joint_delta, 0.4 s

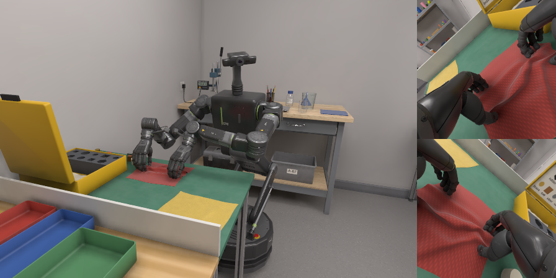R joints 48 31 -19 101 44 -85 8, 582 -220 796, 1 8 -100, 94 34 4, 41, tips 15 20 124, 21 73 125, 4 78 125, -12 70 121, -28 73 109. L joints 84 10 -80 94 36 -89 82, 552 -56 795, 3 -7 -100, -100 -3 -2, 63, tips 15 -6 124, 21 -84 125, 4 -84 125, -12 -85 121, -28 -87 110. Torso joints 172. Base. Camera 1434 680 1307, -81 -51 -29, -54 84 2

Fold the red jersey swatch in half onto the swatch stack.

R494496504498493525496502t500498500i500502500m500499500r500506500l500505500 L497502495506487503507479t500495500i500504500m500504500r500505500l500504499 B500500500
